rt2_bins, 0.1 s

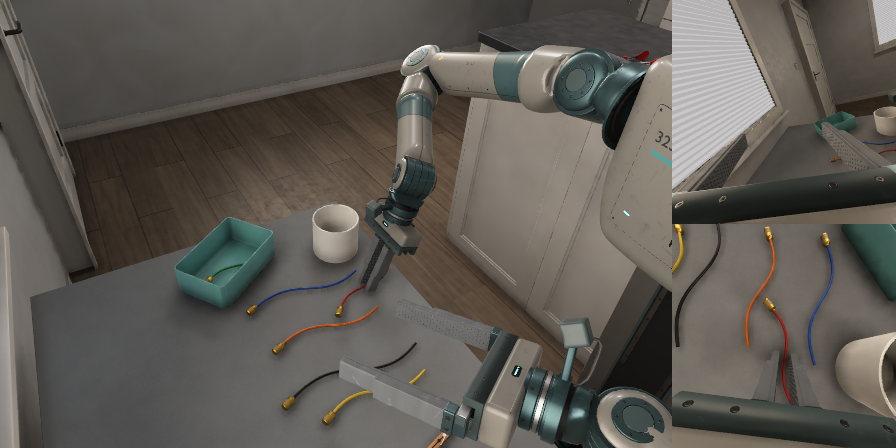R 414 -365 16, 36 4 -93, 10 -99 0, 17. L 589 1 335, 57 -81 -11, -81 -54 -24, 128. Camera 786 324 810, -30 -71 -63, -92 39 0

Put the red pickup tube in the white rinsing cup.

0 128 128 128 128 128 128 255 128 128 128 128 128 128 0
